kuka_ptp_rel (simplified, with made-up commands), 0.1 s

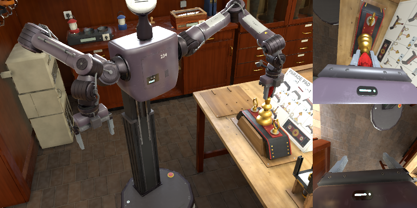R joints 28 136 -15 134 -73 41 122, 284 -393 408, 0 0 -100, 0 100 0, 110. L joints -21 115 7 102 -70 19 99, 413 471 272, 0 0 -100, 21 98 0, 28. Torso joints 835. Base. Camera 1049 -622 1061, -69 45 -57, 59 81 -7

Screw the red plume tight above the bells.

L: PTP_REL {A1 0.27, A2 0.88, A3 -1.01, A4 0.20, A5 1.10, A6 0.57, A7 -8.52}
L: GRIP(1.2)
